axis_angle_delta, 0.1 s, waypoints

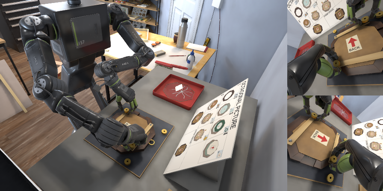R 598 -181 53, 0 0 -100, -4 100 0, 28, tips 15 25 124, 24 68 125, 6 68 125, -10 40 66, -21 39 60. L 436 -62 54, 1 0 -100, -90 -43 -1, 28, tips 15 -25 124, 23 -68 125, 6 -68 125, -10 -40 66, -21 -39 59. Base. Camera 879 -453 632, -50 59 -64, 74 67 4

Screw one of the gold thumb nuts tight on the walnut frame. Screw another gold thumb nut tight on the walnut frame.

right position: 0.0 -0.1 0.0; rotation: -0.14 -0.01 -0.99 1.2; gripper: 2.6; thumb: 0.0 0.3 0.0; index: 0.0 -0.3 0.0; middle: 0.0 -0.3 0.0; ring: 0.0 0.0 0.0; little: 0.0 0.1 -0.1
left position: 0.0 0.0 0.0; rotation: 0.70 0.41 -0.58 0.4; gripper: 2.6; thumb: 0.0 -0.2 0.0; index: 0.0 0.2 0.0; middle: 0.0 0.2 0.0; ring: 0.0 0.0 0.0; little: 0.0 0.0 0.0
base: 0.0 0.0 -0.1
